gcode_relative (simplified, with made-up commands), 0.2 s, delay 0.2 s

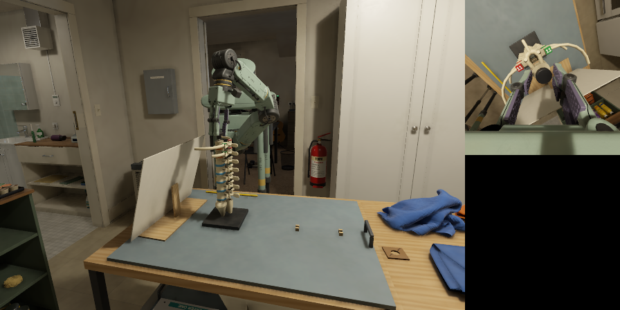R 742 107 1213, 21 -5 -98, 85 -48 21, 38. Base. Camera 1627 412 1355, -93 -28 -24, -27 96 -4

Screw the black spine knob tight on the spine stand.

G91 G1 X0.0 Y0.0 Z0.0 A-4.7 B2.1 C21.4 S38.2
